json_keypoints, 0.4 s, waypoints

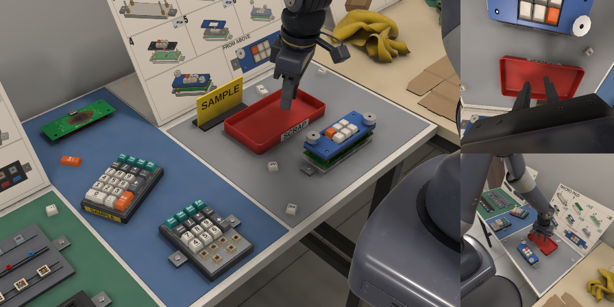R 464 -116 870, 7 2 -100, -33 95 0, 28. Base. Camera -10 604 1477, 49 -57 -66, -76 -65 0
{"arm": {"points": [455.2, -118.8, 989.5, 471.5, -138.9, 869.8, 455.7, -93.2, 869.8]}, "base": [0.0, 0.0, 0.000]}

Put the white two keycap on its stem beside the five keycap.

{"arm": {"points": [487.0, -232.7, 988.4, 514.2, -235.4, 869.1, 473.5, -209.5, 869.0]}}
